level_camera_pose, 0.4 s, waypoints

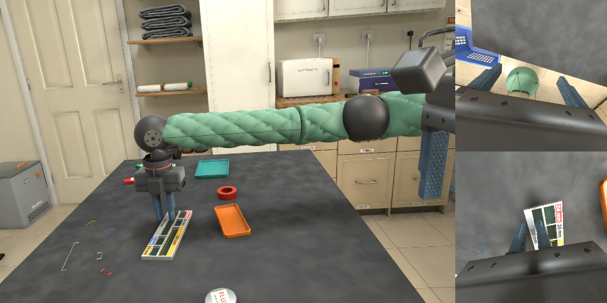R -181 378 702, 0 100 0, 99 0 -12, 20. L 212 155 253, 0 100 0, -6 0 100, 110. Camera 1194, -2 30 95, 100 7 0
R455594425500600500599500488020 L553539313500600500494500600110

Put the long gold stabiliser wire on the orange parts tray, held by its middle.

R455594425500600500599500487000
